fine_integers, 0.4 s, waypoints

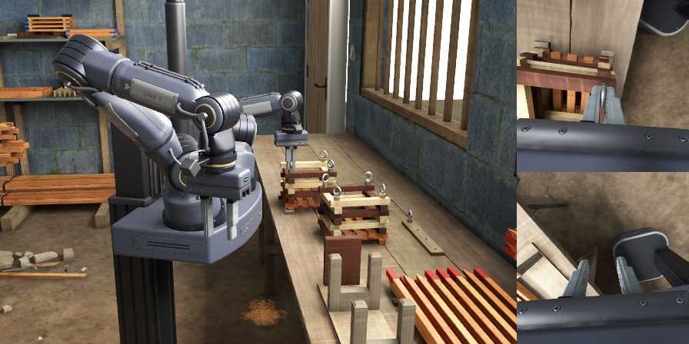R 240 -466 283, 0 0 -100, -99 16 0, 38. L 182 457 169, 0 0 -100, -93 -37 0, 7. Base. Camera 569 -1402 670, -25 93 -27, 97 26 -1
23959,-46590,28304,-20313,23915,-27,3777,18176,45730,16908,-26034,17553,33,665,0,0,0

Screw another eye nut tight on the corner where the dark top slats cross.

23940,-46585,28316,-20319,23922,-11,3778,18242,45666,16786,-25953,17672,31,3565,-6,9,1
